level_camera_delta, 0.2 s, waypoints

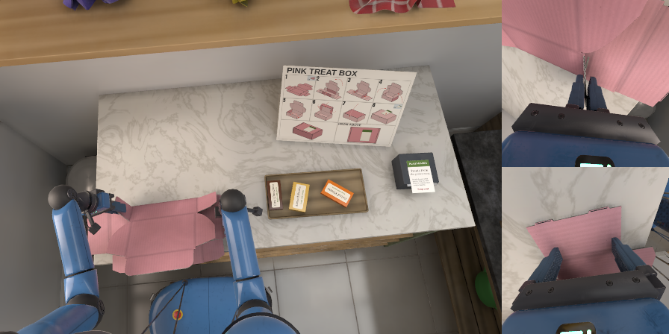R -87 1275 236, -13 99 -2, 12 0 -99, 94. L -444 1233 256, 41 91 5, -89 41 -20, 11. Base. Camera 1292, 0 95 31, 100 0 0

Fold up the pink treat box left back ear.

R500511500499503500501 L507514493504503505489 B500500500
